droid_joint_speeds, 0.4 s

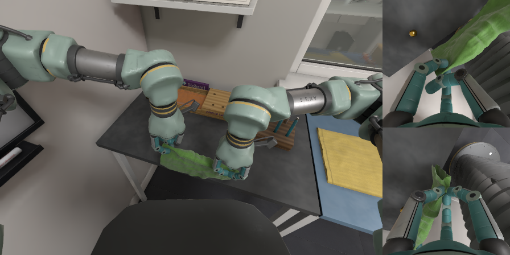R joints 89 33 -88 134 -126 112 86, 341 -111 120, 0 0 -100, -94 35 0, 0, tips 0 -10 147, 6 5 144, -5 4 144. L joints 105 23 -101 117 -109 95 -50, 402 56 154, 0 0 -100, -41 -91 0, 14, tips 0 -29 103, 6 -1 145, -9 -5 147. Torso joints 291. Base. Head -1 47. Camera 105 -1 565, 68 -1 -74, -1 -100 0

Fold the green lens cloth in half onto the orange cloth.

[0.04, 0.07, -0.03, -0.17, 0.04, -0.04, -0.22, 1.00, 0.000, 0.000, 0.000, 0.000, 0.000, 0.000, 0.000, 0.000, 0.000, -0.02, -0.06, -0.04, -0.23, 0.01, -0.02, -0.17, 1.00, 0.000, 0.003, -0.005, 0.000, 0.000, 0.000, 0.000, 0.000, 0.000, 0.000, 0.000, 0.000, 0.000, 0.00, 0.00]
